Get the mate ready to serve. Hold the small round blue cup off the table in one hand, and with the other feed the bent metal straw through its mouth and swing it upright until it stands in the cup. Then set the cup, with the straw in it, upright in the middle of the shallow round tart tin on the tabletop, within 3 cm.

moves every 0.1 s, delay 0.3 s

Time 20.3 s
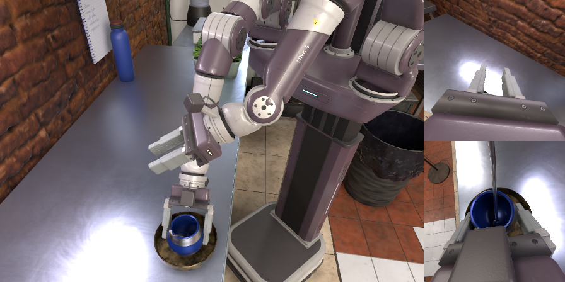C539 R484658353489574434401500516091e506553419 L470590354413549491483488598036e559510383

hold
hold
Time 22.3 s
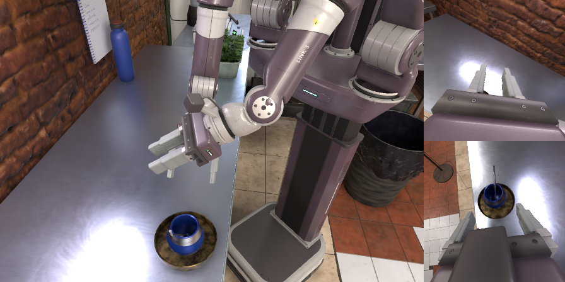C539 R488627374489575434401500516094e508518432 L470590354413549491483488598036e559511383

hold
hold
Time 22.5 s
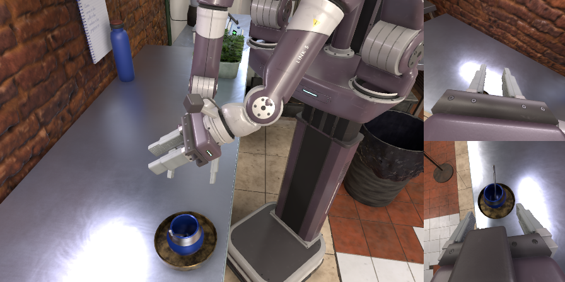C539 R488627374489575434401500516094e508518432 L470591354413549491483488598036e559511383

hold
hold
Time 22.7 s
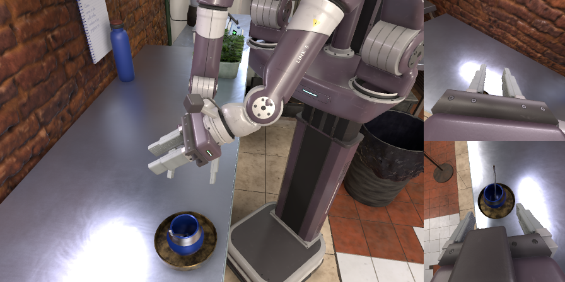C539 R488627374489575434401500516094e508518432 L470590354413549491483488598036e559511383

hold
hold
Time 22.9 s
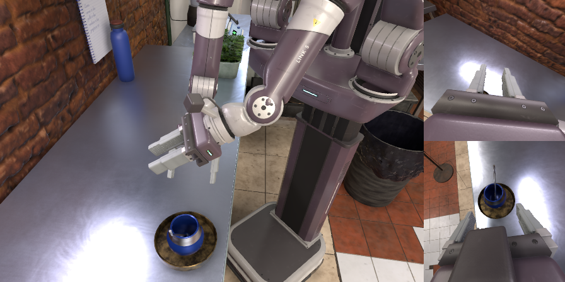C539 R488627374489575434401500516094e508518432 L470590354413549491483488598036e559511383

hold
hold
